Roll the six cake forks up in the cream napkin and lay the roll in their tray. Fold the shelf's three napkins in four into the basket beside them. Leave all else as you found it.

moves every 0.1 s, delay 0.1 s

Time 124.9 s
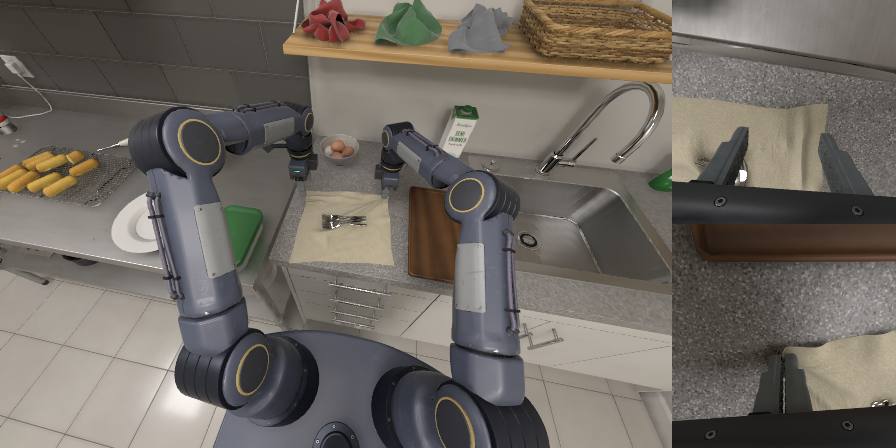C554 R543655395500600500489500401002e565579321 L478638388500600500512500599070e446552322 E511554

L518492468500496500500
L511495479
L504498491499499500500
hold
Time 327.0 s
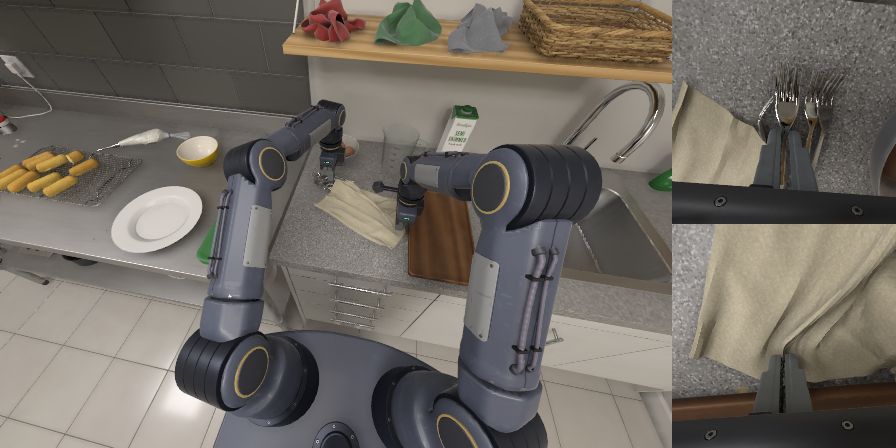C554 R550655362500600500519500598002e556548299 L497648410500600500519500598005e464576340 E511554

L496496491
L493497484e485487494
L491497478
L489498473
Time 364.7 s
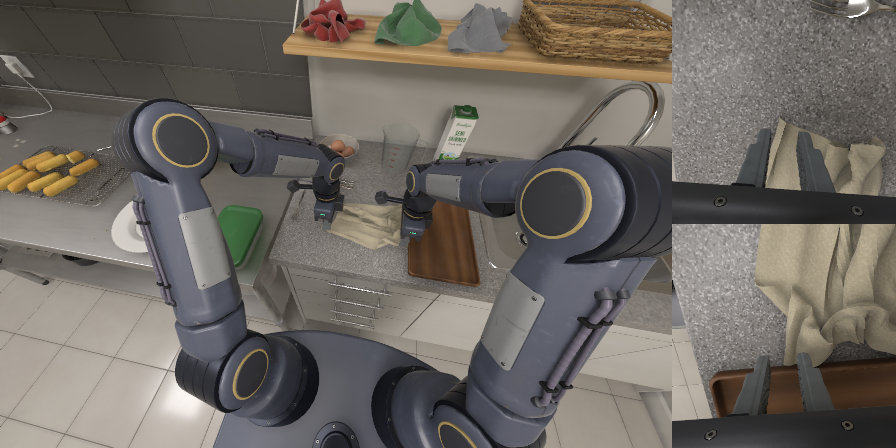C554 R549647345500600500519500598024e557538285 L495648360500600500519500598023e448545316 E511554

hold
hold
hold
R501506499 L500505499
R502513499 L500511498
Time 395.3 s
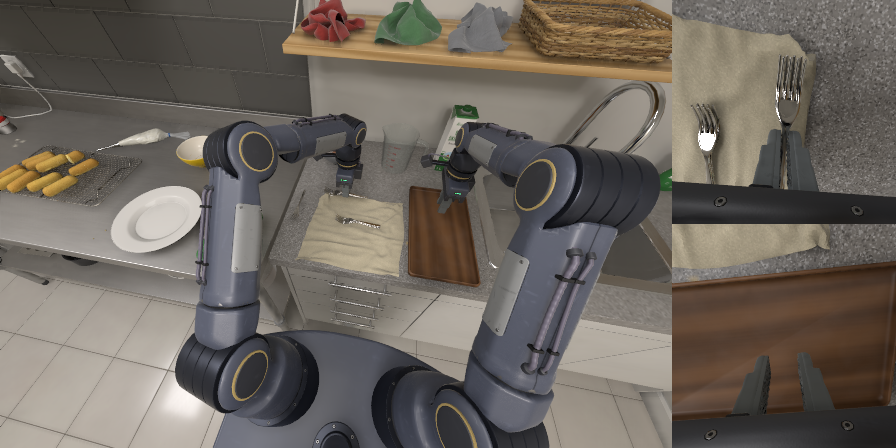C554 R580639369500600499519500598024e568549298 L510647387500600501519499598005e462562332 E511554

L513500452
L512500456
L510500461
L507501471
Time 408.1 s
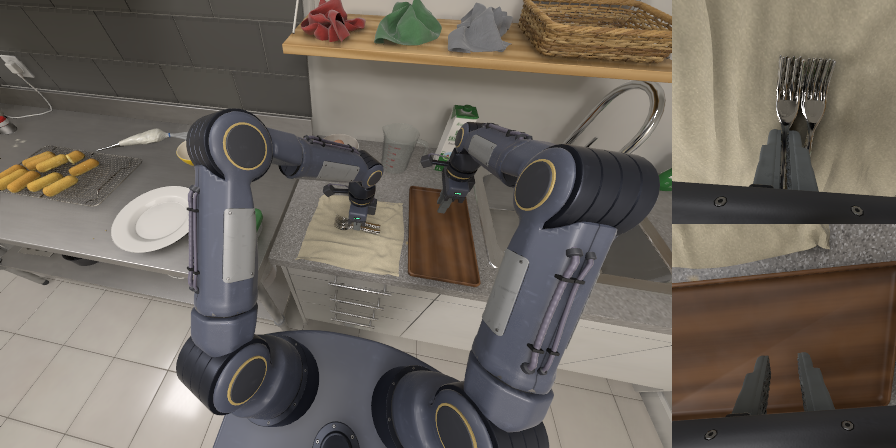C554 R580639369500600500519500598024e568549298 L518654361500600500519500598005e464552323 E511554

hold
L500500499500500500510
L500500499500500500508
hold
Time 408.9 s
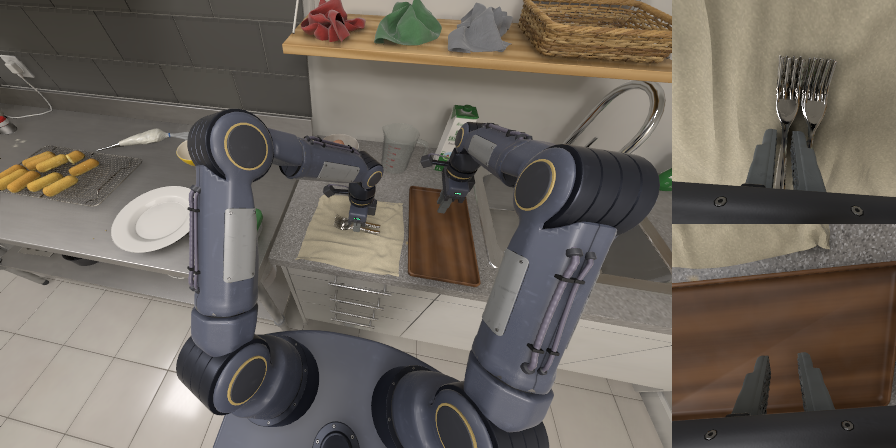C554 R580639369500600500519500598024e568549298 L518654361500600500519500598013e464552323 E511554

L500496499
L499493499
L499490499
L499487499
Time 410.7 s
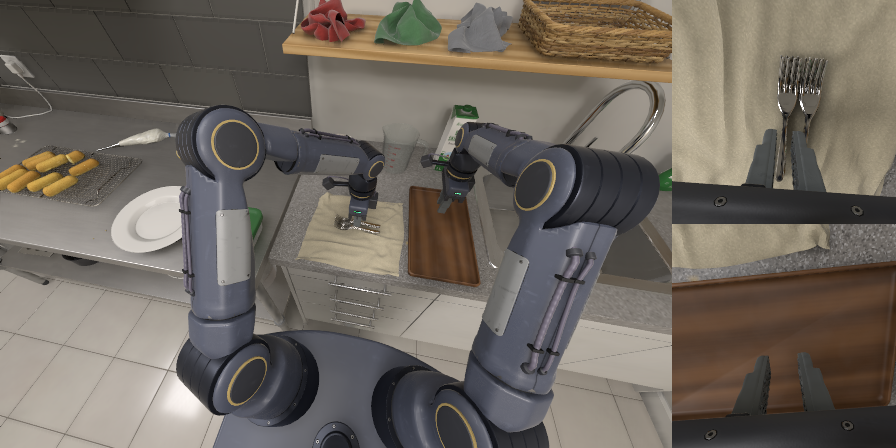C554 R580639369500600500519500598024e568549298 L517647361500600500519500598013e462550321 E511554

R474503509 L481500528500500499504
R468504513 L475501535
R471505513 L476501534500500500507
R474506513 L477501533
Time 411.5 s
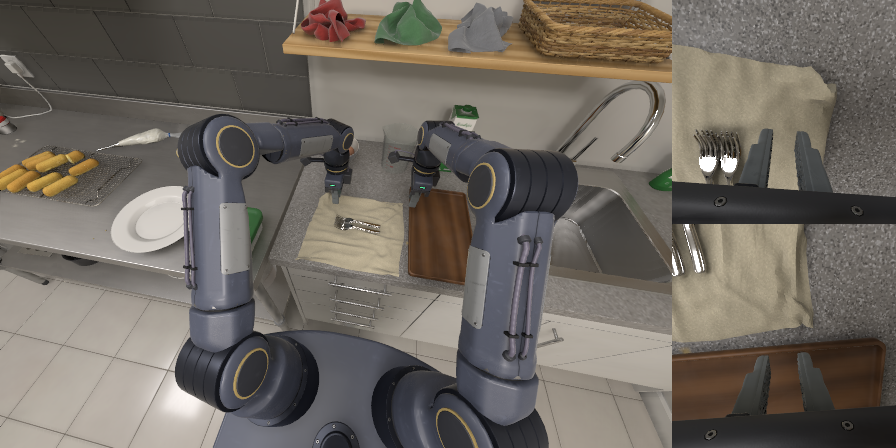C554 R560644380500600499519500598024e559555306 L501648387501600500519500598024e456558329 E511554

R485511517 L479500531
R492507510 L487500519
R498502503
hold
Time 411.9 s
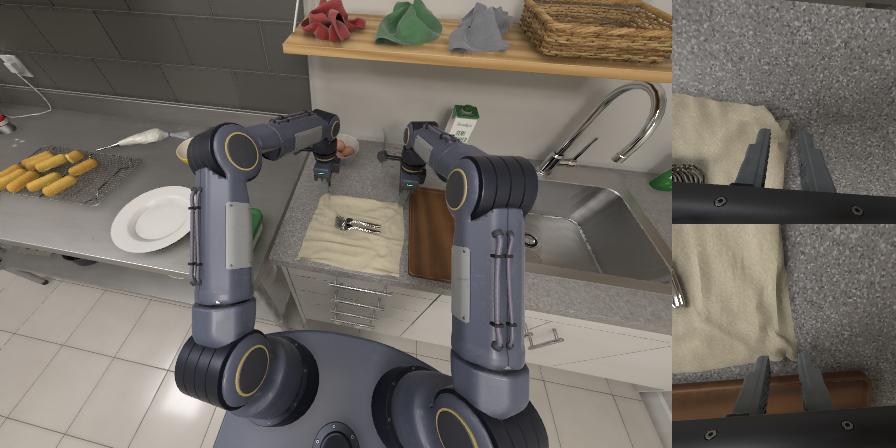C554 R555648385500600499519501598024e555562311 L493649397501600499520501598024e455564333 E511554

L500498498
R500500499 L500500499
R500505499 L501505500
R499511499 L502511499
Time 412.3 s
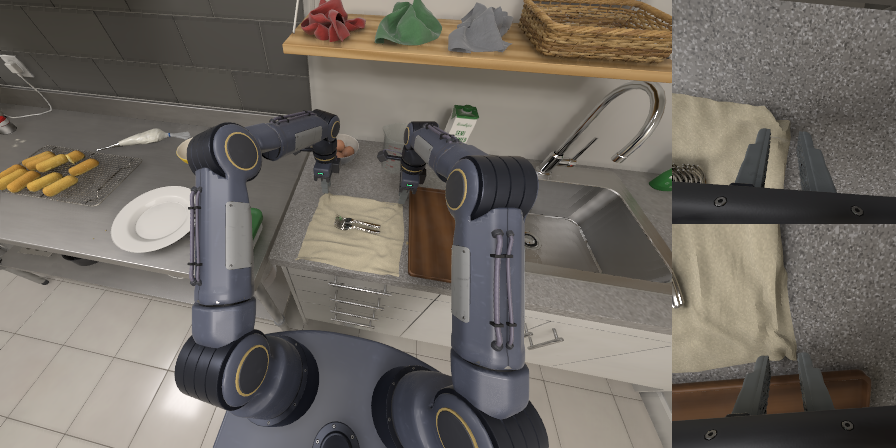C554 R555648386500600500519500598024e555562312 L493649398500600500519500598024e455564333 E511554

R499514499 L502514499
R499514499 L502513499
R499513499 L502513498
R499512499500500500497 L502512498501500500497
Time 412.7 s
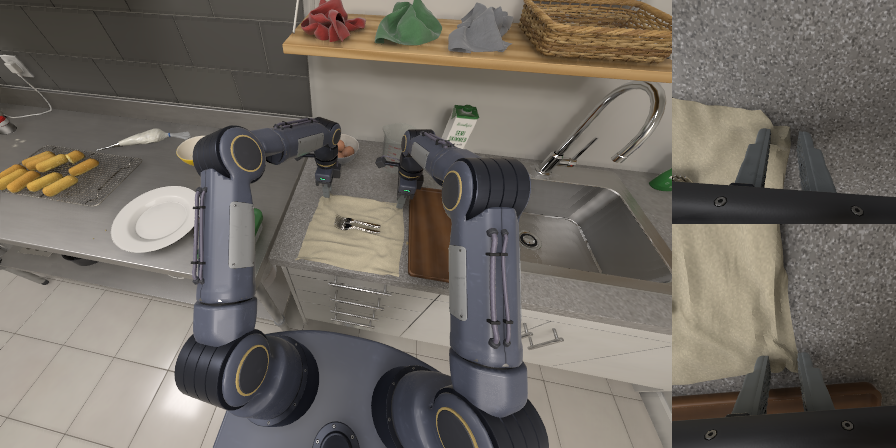C554 R554654385500600499519500598024e555564313 L494655398500600500519500598024e456567335 E511554

R499508498 L502508498
R500503498500500500496 L501503498500500500496
R500500497500500500496 L500503497
R500500497 L500502496
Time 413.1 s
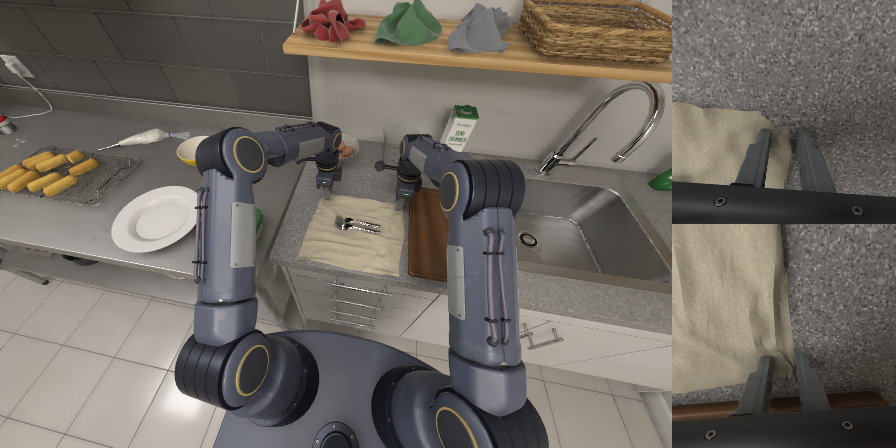C554 R554657386500600499519500598018e555565314 L495657398500600500519500598020e456568336 E511554

R500500497500500500496 L500502496500500500496
R500500497
R499500497500500500496 L500502497500500500496
R499500497 L500502496
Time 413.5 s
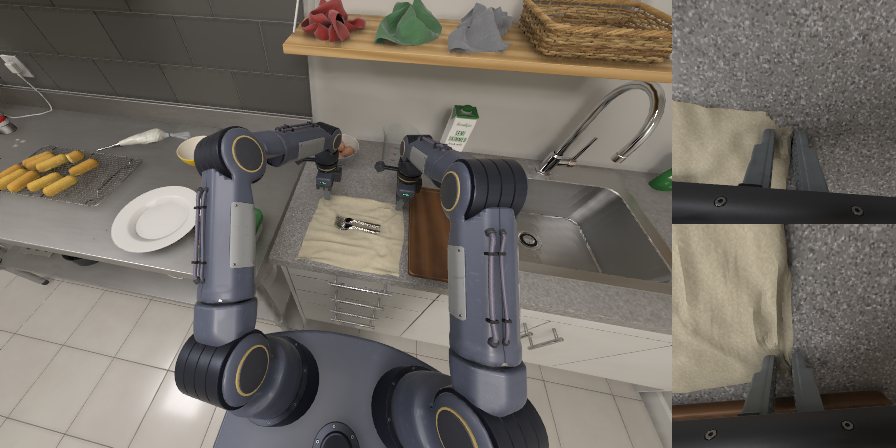C554 R554657385500600499519500598010e555565314 L494657397500600500519500598012e456567335 E511554

R500500497500500500497 L500503496500500500497
R500500496 L500502496
R500500497500500500497 L500502496500500500497
R500500497 L500503496
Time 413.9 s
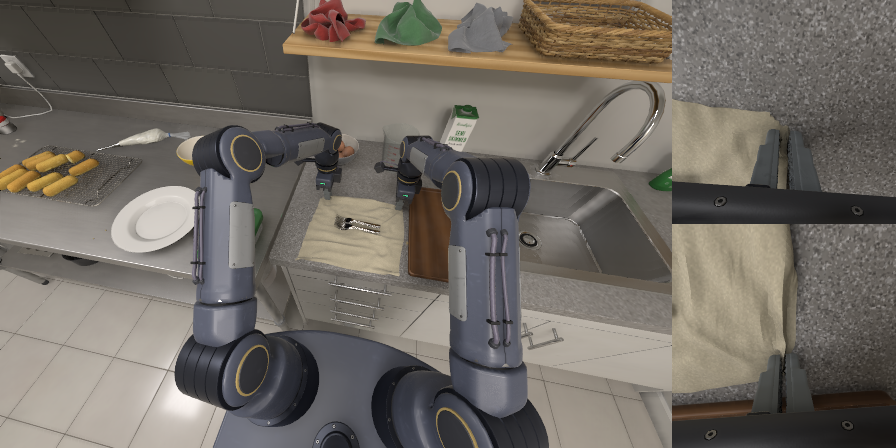C554 R554657384500600499519500598002e555564313 L494657396500600500519500598003e456566335 E511554

L500503497500500500497
hold
hold
R500500499500500500506 L500503497499500500506
hold
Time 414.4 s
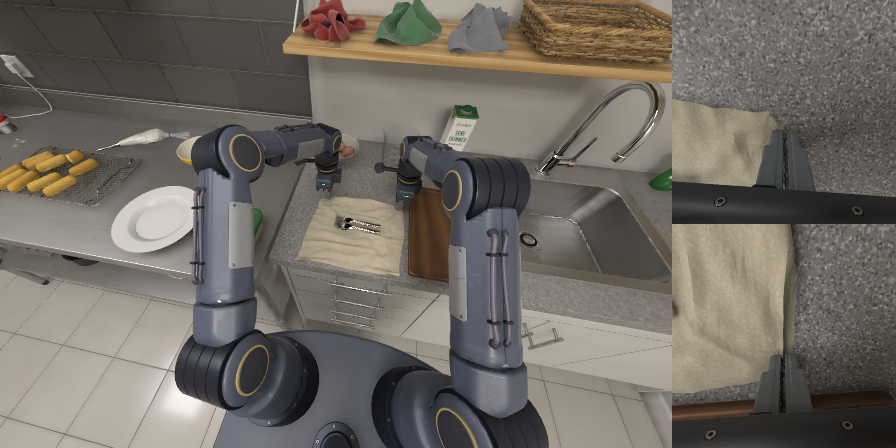C554 R554657383500600499519500598002e555563313 L494657396500600501519499598002e456566335 E511554

hold
hold
hold
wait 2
R501493497 L498495497
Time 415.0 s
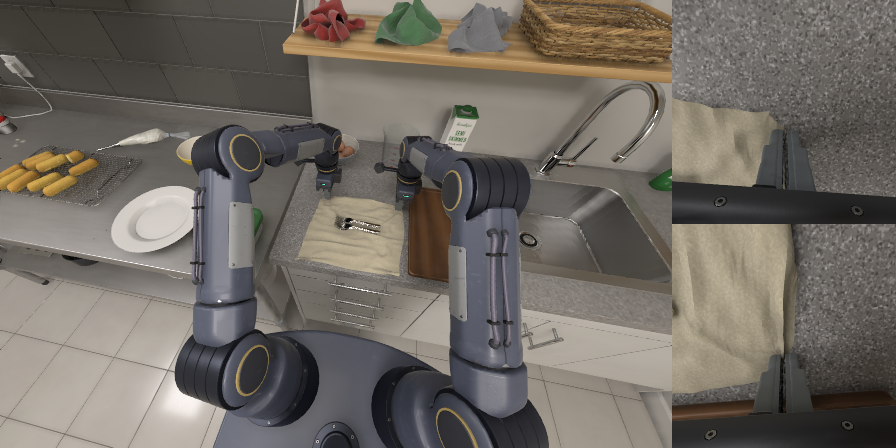C554 R554657383500600499519500598002e555563313 L494657396500600500519500598002e456566335 E511554

R501485496 L497487496
R500480494 L497481494
R500480492 L497480492
R499480490 L497480490
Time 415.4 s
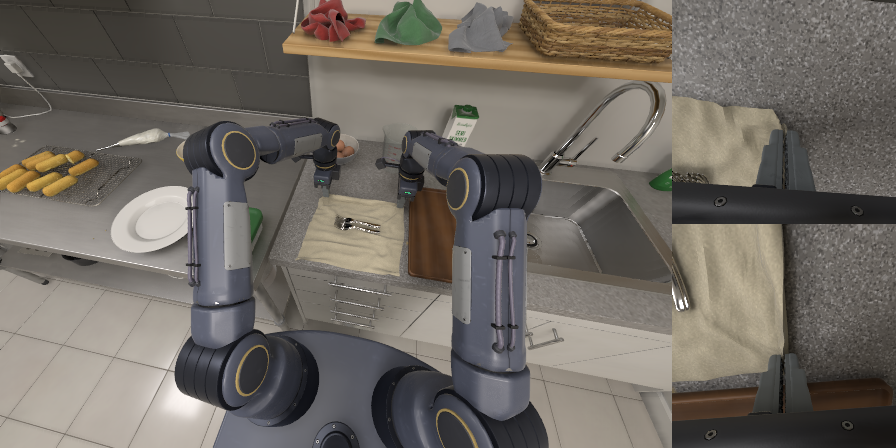C554 R554651382500600499519500598002e555560311 L493651394500600500519500598002e454563333 E511554

R498480487 L497479487
R497482483 L497481483
R497483481 L497484481
R496486479 L496486479
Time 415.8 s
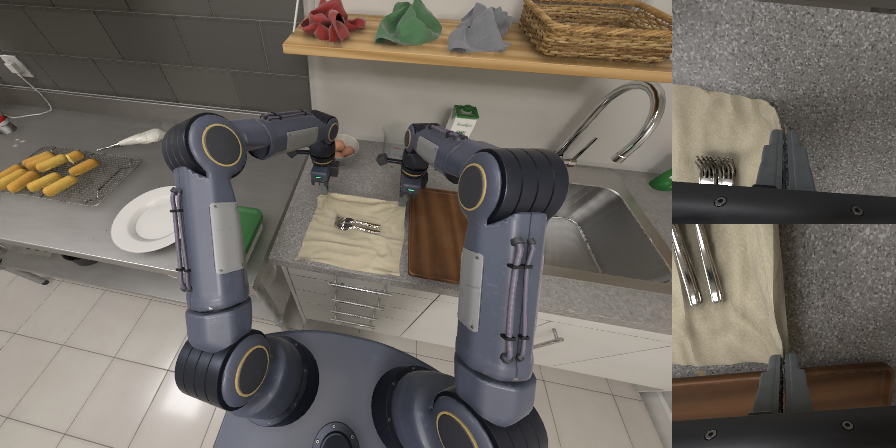C554 R553643376500600500519500598002e555554305 L492643388500600500519500598002e452557328 E511554

R496489477 L496489477
R496492476 L495492476
R496494475 L495495475
R495499475 L496499475
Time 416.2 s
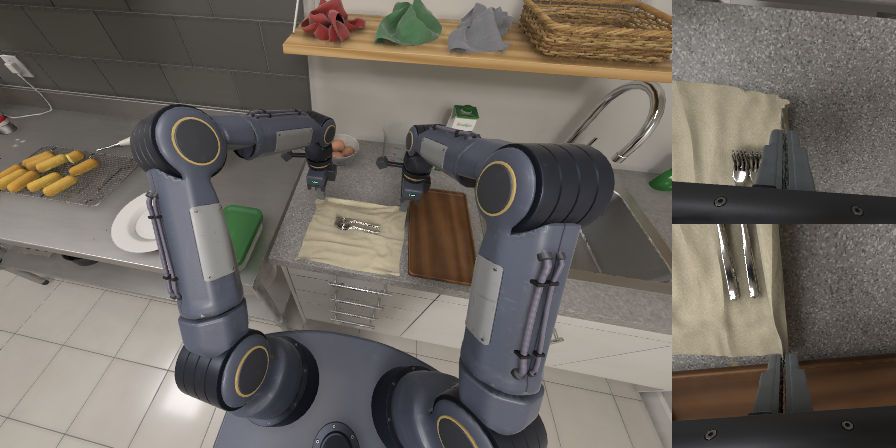C554 R551639367500600500519500598002e555547297 L490639379500600500519500598002e448551321 E511554

R495504475 L496504474
R496508475 L495508476
R496511477 L495511478
R496513481 L496513481
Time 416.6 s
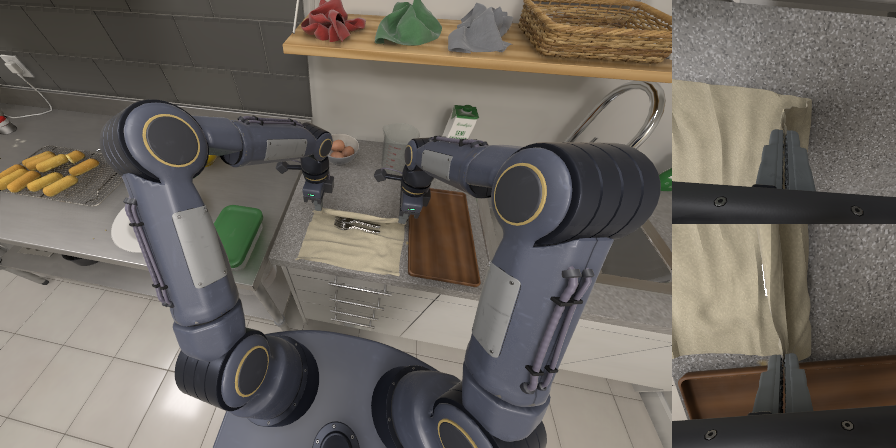C554 R549641357500600500519500598002e556542291 L488642369500600500519500598002e445546316 E511554

R497514484 L497514484
R498514487 L498515487
R499514489 L499514489
R499513492 L499513492
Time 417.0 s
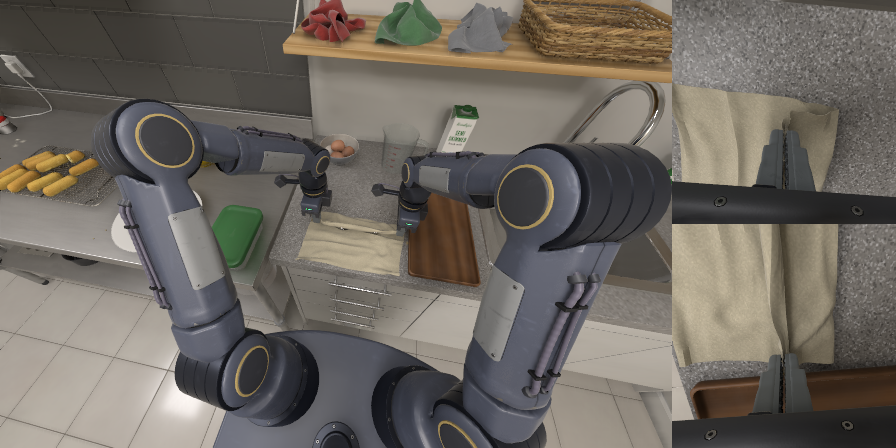C554 R548648351500600499519500598002e555541289 L487648363500600500519500598002e444545314 E511554

R499511494 L499511494
R499509496 L499509496
R500507497 L499507497
R500505498 L500504498
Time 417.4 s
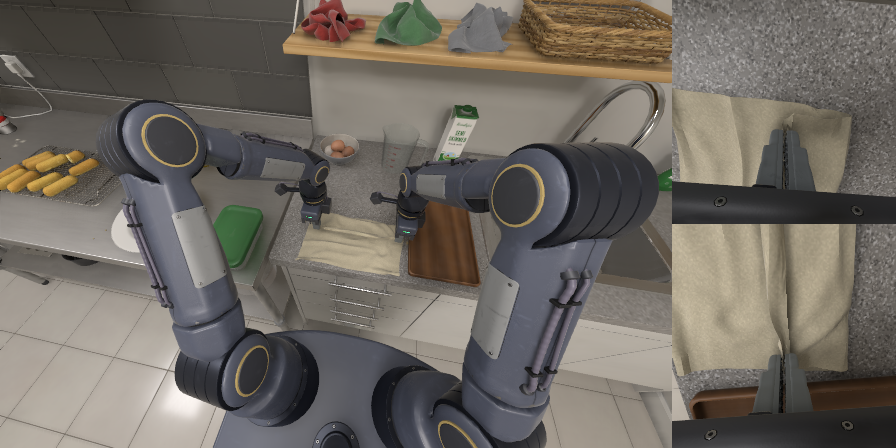C554 R547652349500600499519501598002e555541291 L487653361500600500519500598002e444546315 E511554

hold
hold
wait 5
R500501497 L500501496
R500502495 L500503494
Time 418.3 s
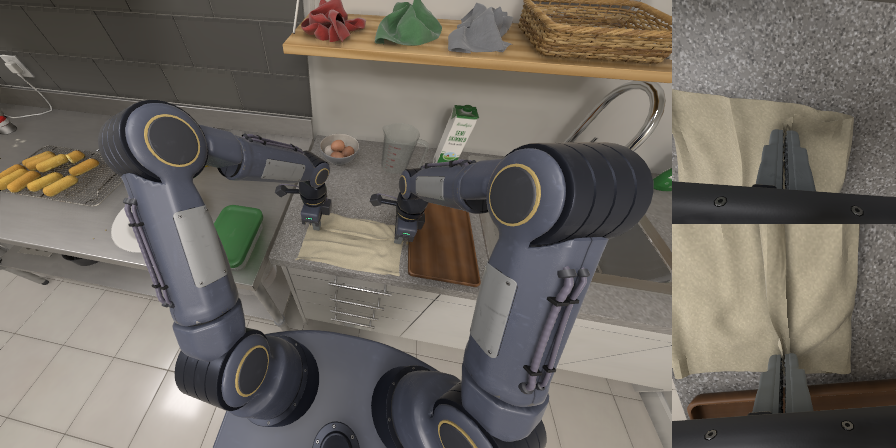C554 R547653349500600499519501598002e554542291 L487654361500600500519500598002e445546316 E511554

R499503494 L500503494
R499503495 L499502495
R500502496 L499501496
R500500497500500500515 L499501498500500500516
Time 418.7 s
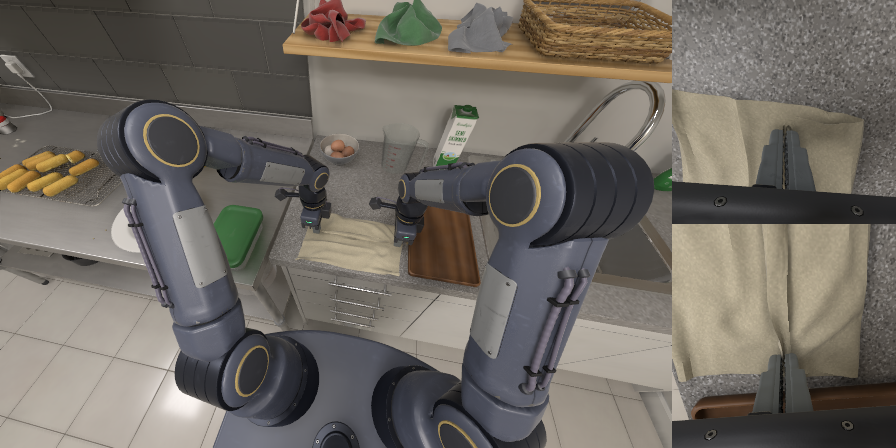C554 R547655347500600499519500598002e554542291 L486655359500600500519500598002e445546315 E511554

R500500498
L500500499
hold
hold
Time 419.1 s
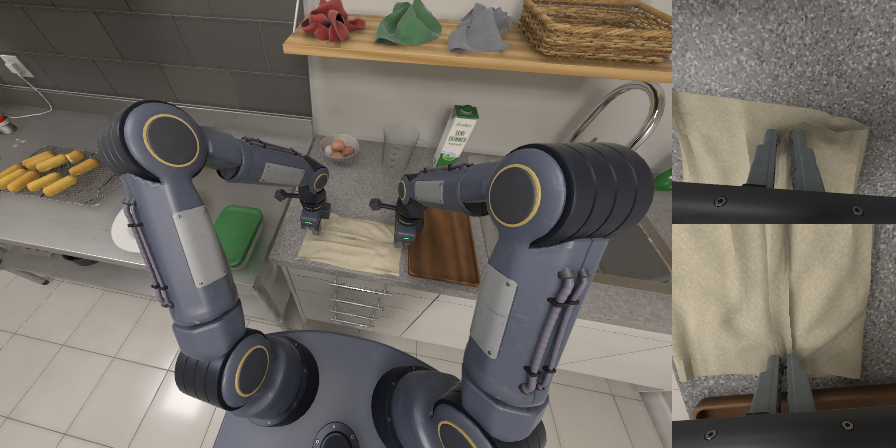C554 R547655347500600499519501598012e554542291 L486655359500600500519500598018e444546315 E511554

hold
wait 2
R500490499 L500490499
R500482499 L500482499
R500482499 L500482498
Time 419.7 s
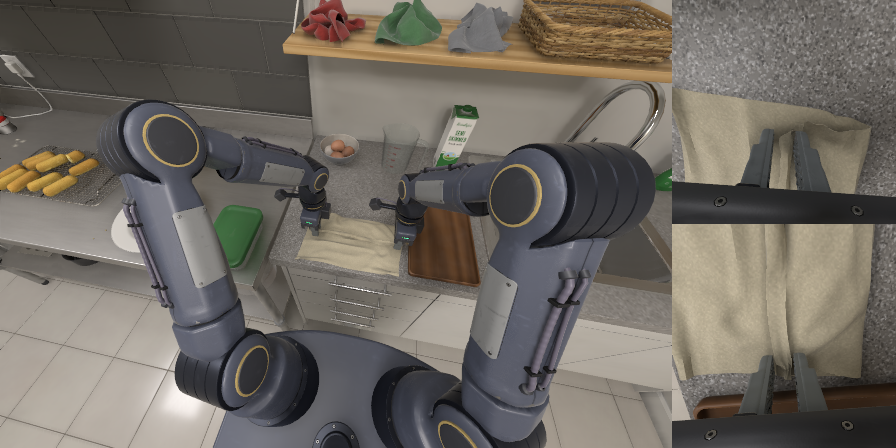C554 R547654346500600499519501598017e554541290 L486654359500600500519500598018e444546315 E511554

R500487498500500500503 L500487497
R499493493 L498493494
R497497485500500500505 L495498487500500500504
R494500473 L490500475
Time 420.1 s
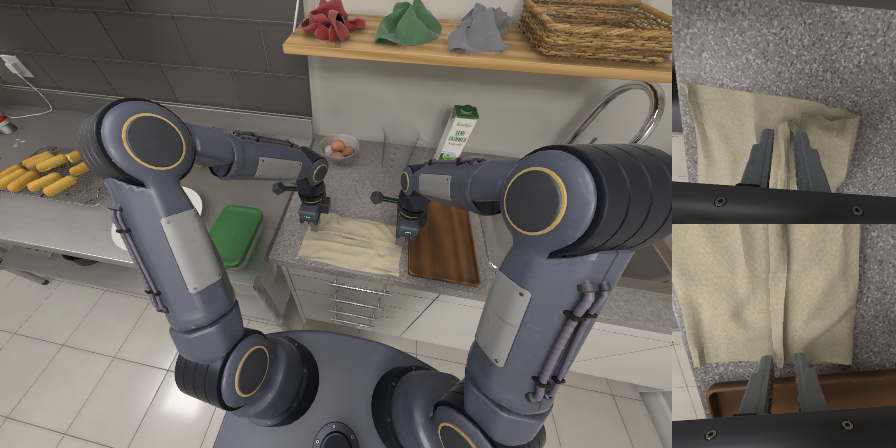C554 R547648346500600499519501598020e555539286 L486648358500600500519500598018e443543311 E511554

R491500463 L485500466501500500506
R489500453 L480500457
R489500452 L480500456
R493501467 L487501470
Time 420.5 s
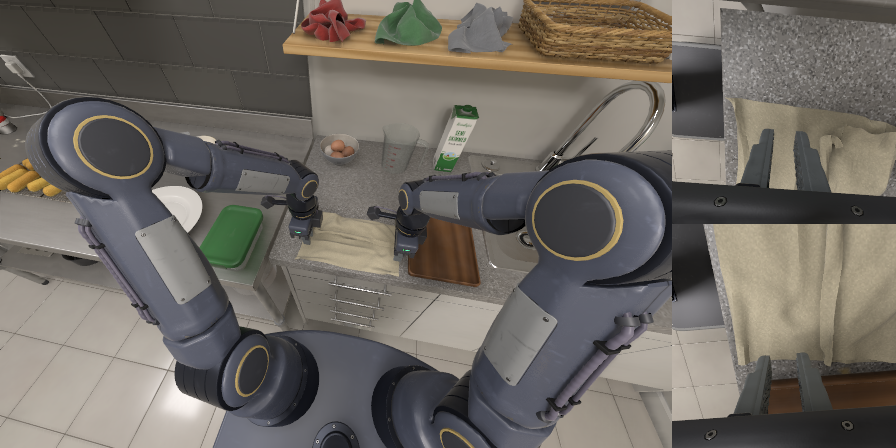C554 R543648332500600500519500598022e556534277 L480649345500600501519499598018e438539302 E511554

R497500487 L495500488
L500500499
hold
hold
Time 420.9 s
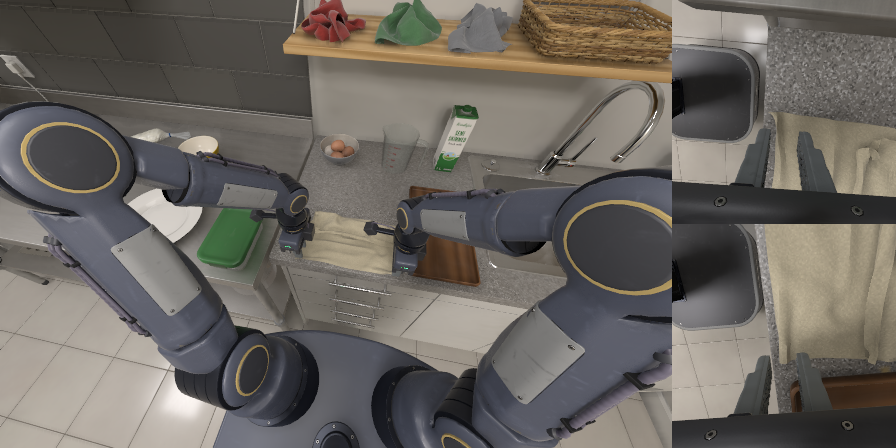C554 R541649323500600500519500598022e556532272 L477649338500600501519499598024e436537297 E511554

hold
R500505498 L500505498
R500511498 L500510497
R500513498 L500513497
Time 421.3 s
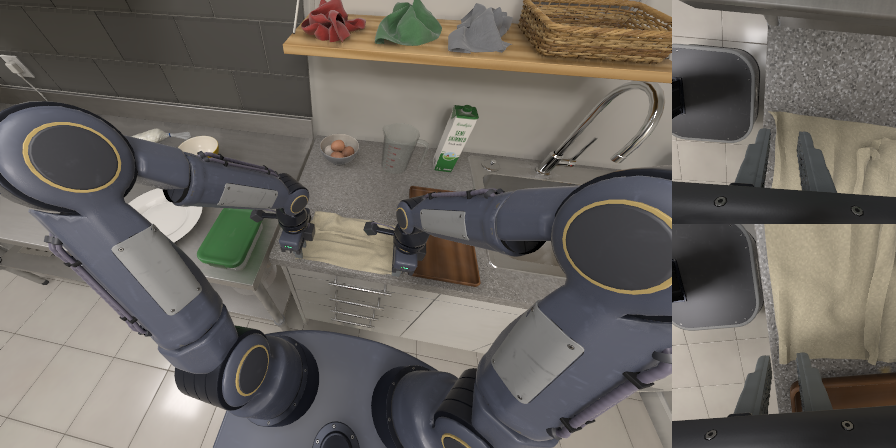C554 R541649323500600499519501598022e556533273 L477650338500600501519499598024e436537298 E511554

R500512497 L499512497
R500513497e499504511 L500512497
R500512498500500500497 L500511497500500500496
R501507499 L500507498
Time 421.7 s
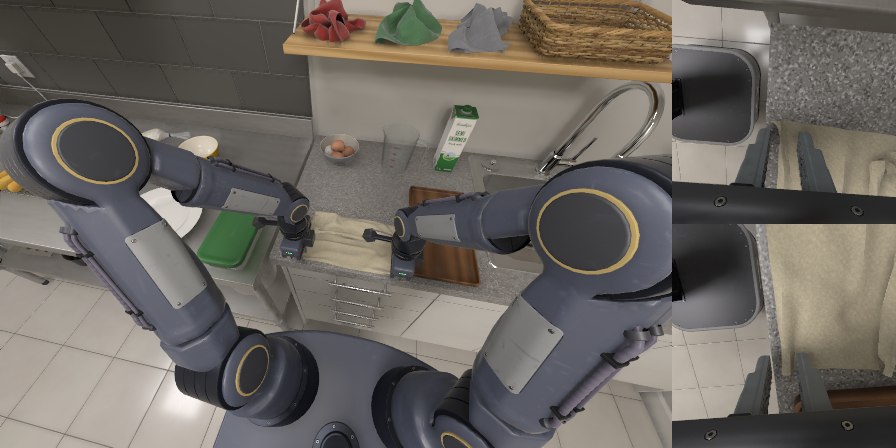C554 R541655323500600499519501598022e555534277 L476655337500600501519499598024e438538301 E511554

R500502500 L500503500
R500500501501500500496 L500502501500500500496
R501500502500500500496 L500502502
R501500501500500500496 L500502501499500500496
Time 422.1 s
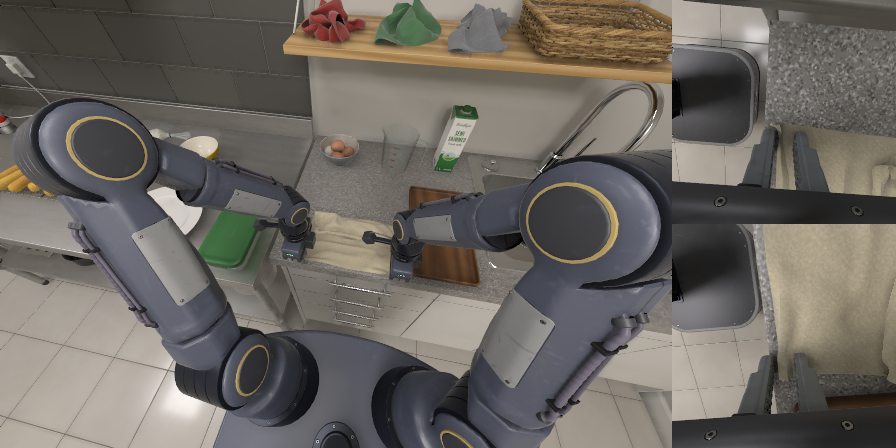C554 R541657323500600500519500598018e554535279 L477657337500600501519499598016e438539303 E511554

R500500501500500500496 L500502501
R500500501500500500496 L500502501500500500497
R500500501500500500497
R501500501500500500497 L500502501500500500497
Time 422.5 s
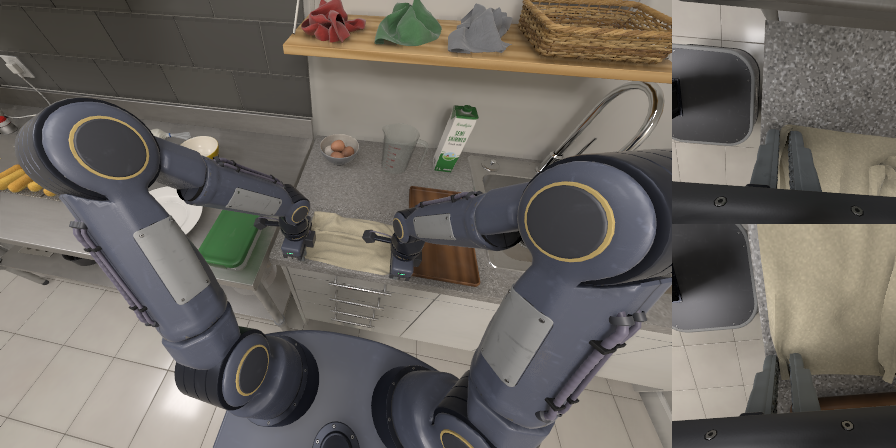C554 R542657324500600499519500598010e554535280 L477657338500600500519500598008e438539303 E511554

R501500502 L501502502
L501502502
R500500501
R500500500500500500497 L500502500
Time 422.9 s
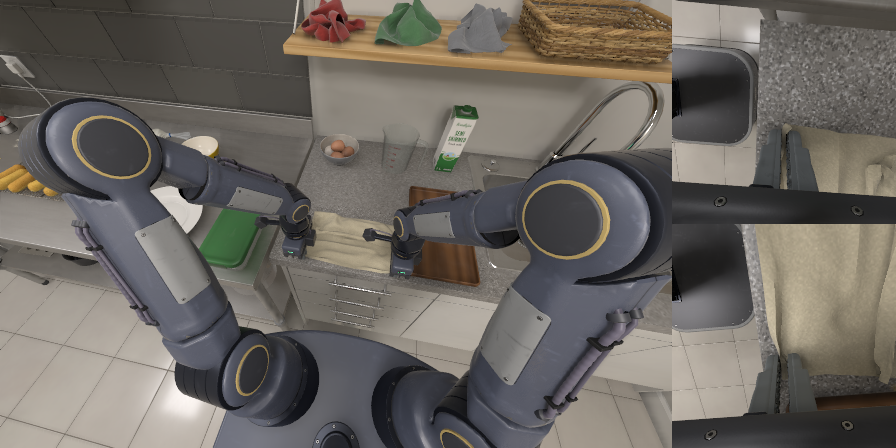C554 R542657325500600499519501598007e554535280 L477657339500600500519500598005e438540304 E511554

hold
hold
hold
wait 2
R501490502 L500491501
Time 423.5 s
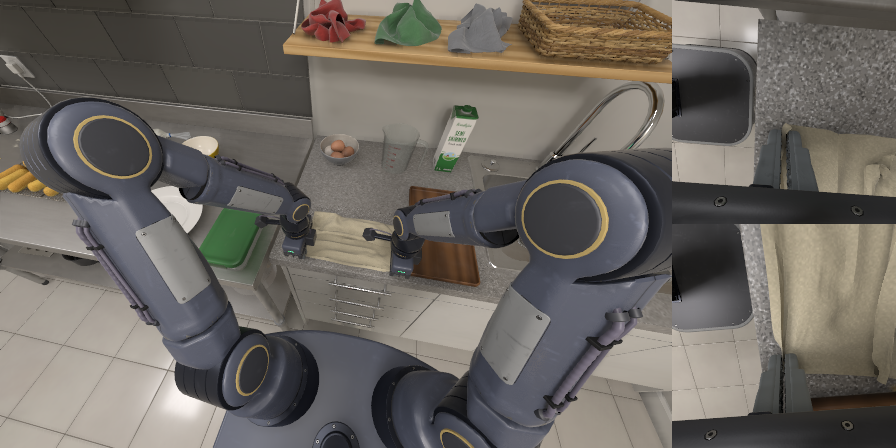C554 R542657325500600499519501598002e554536280 L477657339500600500519500598005e438540304 E511554

R503479505 L500481504
R503474508 L501476507500500500497
R504475510 L502474509
R504475514 L502474513
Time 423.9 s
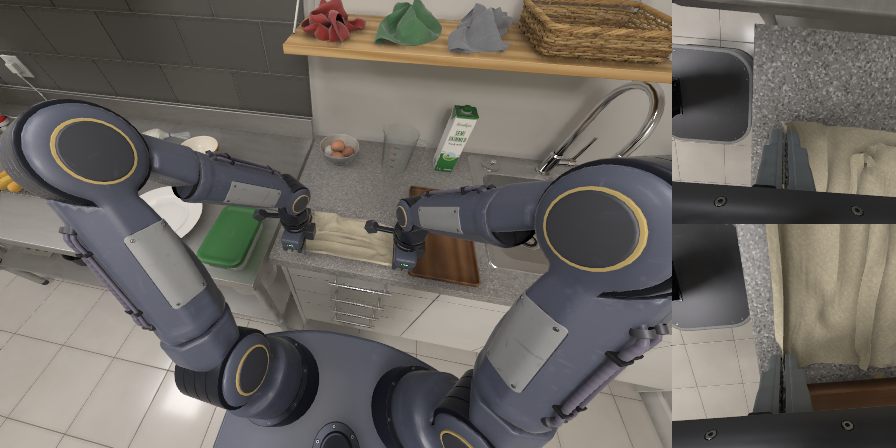C554 R542650327500600499519501598002e556534276 L477651341500600500519500598002e437538300 E511554

R504474517 L503474516500500500506
R505476520 L504477519
R505478522 L505478523
R505482525 L505481525
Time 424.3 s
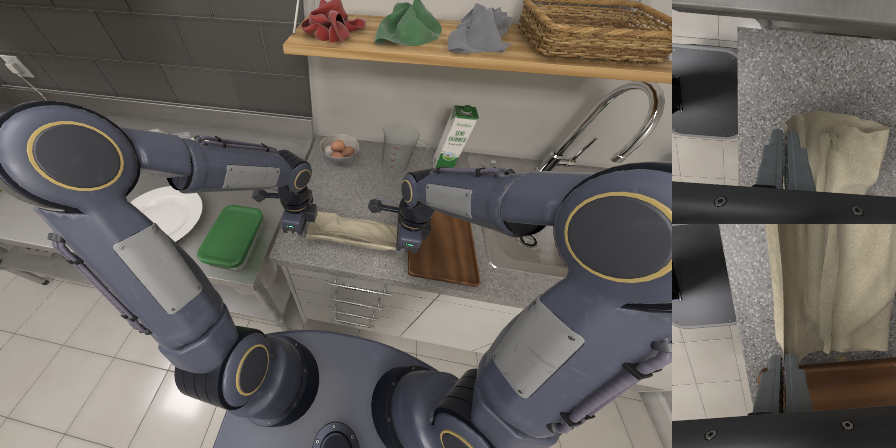C554 R544640335500600499519501598002e558533274 L478640347500600500519500598002e436537298 E511554

R506486526 L505485526
R506489527 L505488528
R506492528 L506492529
R506498529 L506498529
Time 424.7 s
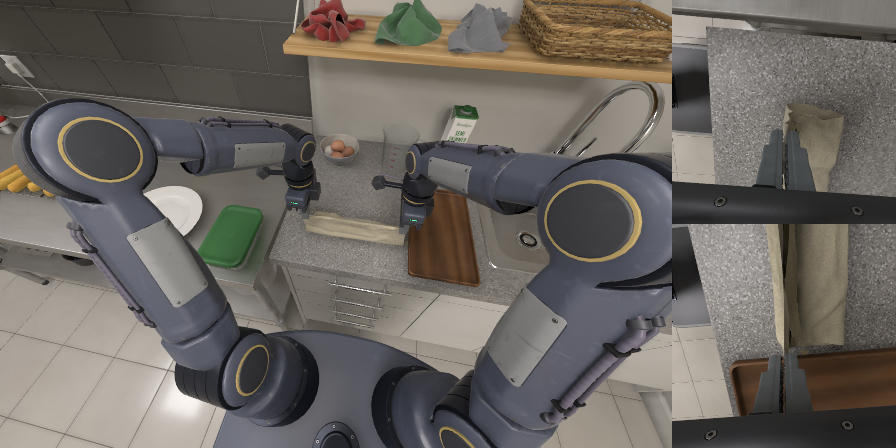C554 R546633346500600499519501598002e557535279 L481634359500600500519500598002e438539303 E511554

R507505529 L506505529
R506510528 L505510528
R506513527 L505513526
R505516523 L504516523
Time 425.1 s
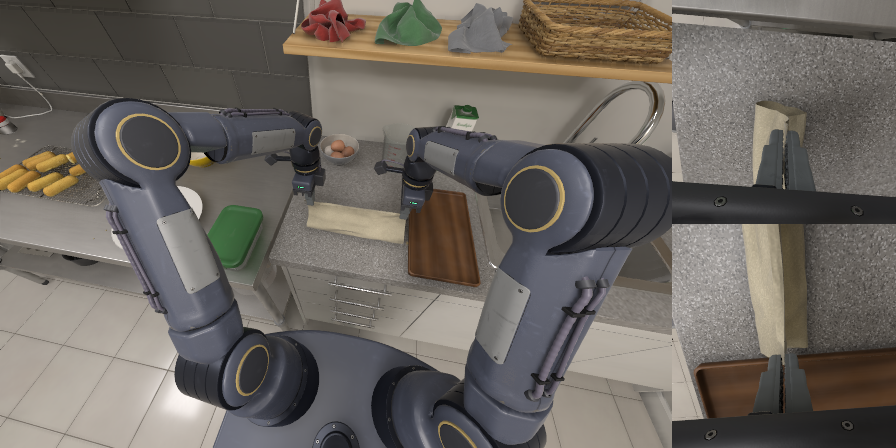C554 R549635358500600499519501598002e556541289 L483635372500600500519500598002e442544313 E511554

R505519519 L504519520
R504521516 L503521517
R504522514 L503522514
R503520511 L502520511
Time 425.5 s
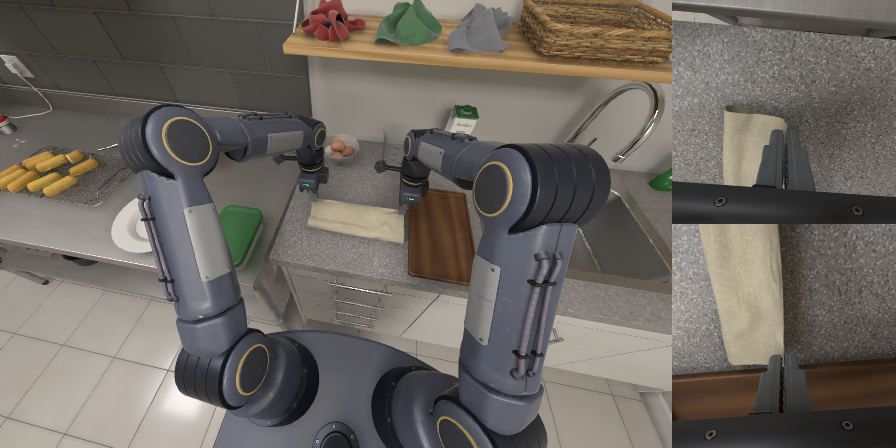C554 R551643368500600499519501598002e554547298 L485643381500600500519500598002e446551321 E511554

R502517509 L501517508
R502515506 L501515506
R502512504 L501512504
R501507501 L501507502
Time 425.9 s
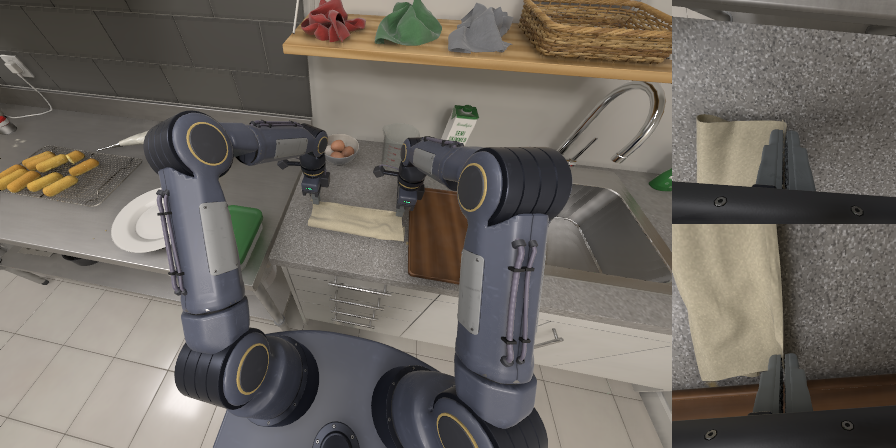C554 R551651372500600499519501598002e554553304 L486651385500600500519500598002e448556326 E511554

hold
hold
R501499499
R501500500 L500500499
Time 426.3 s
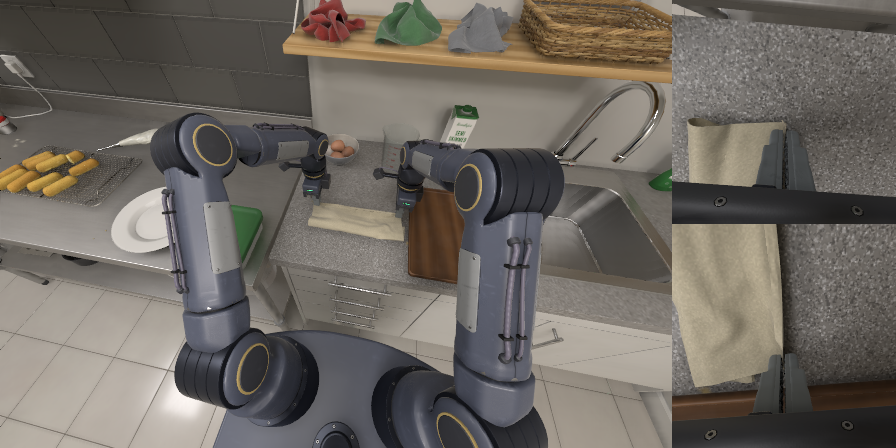C554 R551653372500600499519501598002e554554305 L486653386500600500519500598002e448557327 E511554

R501503502 L500502502
R502505503 L501504504
R502505504 L501505504
R502504503 L501504503
